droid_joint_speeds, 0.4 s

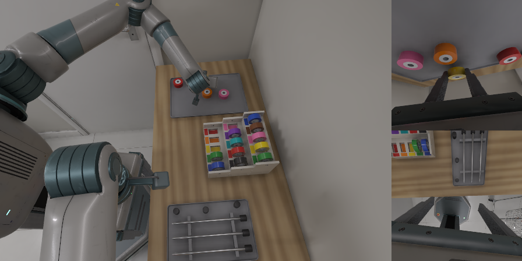R joints 98 17 -79 119 -77 98 -77, 443 -4 1061, 0 0 -100, 0 -100 0, 128. L joints 92 62 -122 103 49 -92 -42, 552 614 842, 6 71 -70, -100 7 -1, 49. Torso joints 691. Base. Camera 600 -58 1556, -8 47 -88, 99 11 -3

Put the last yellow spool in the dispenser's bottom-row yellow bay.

[0.00, 0.00, 0.00, 0.00, 0.00, 0.00, -0.01, 0.00, 0.15, 0.06, 0.34, 0.04, 0.65, 0.11, -0.12, 0.65, 0.000, 0.000, 0.000, 0.000]
